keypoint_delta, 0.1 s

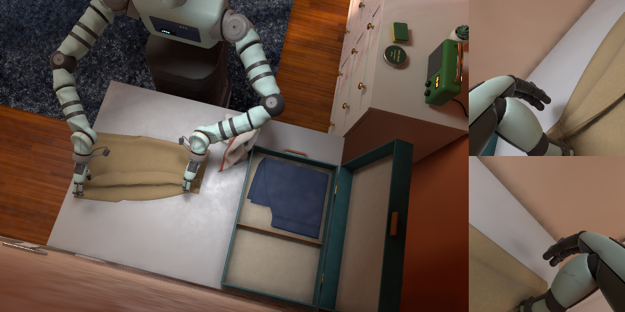R -480 1453 348, -7 96 -28, -24 -29 -93, 60, tips 12 3 105, 18 75 105, 3 75 105. L -83 1456 371, -6 97 -24, 25 25 94, 60, tips 12 -3 105, 18 -75 105, 3 -75 105. Base. Camera 1495, 6 95 31, 100 -7 0

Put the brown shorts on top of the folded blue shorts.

R500501497495498481497491493t500501500i500500500m500500500 L495501493498498486501495496t500500500i500500500m500500500
